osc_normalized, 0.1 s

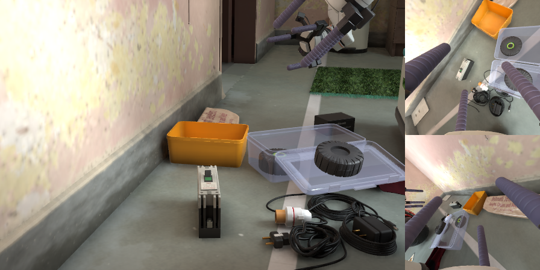R 579 -164 250, 65 76 -7, 75 -63 18, 116. L 498 350 318, 67 -8 -74, -50 -79 -37, 112. Camera 437 1313 444, 25 -92 -31, -97 -26 -1

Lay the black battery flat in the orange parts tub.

[-0.016, -0.104, -0.001, 0.000, 0.000, 0.000, -1.00, 0.039, -0.112, -0.058, -0.009, 0.004, 0.052, -0.93]
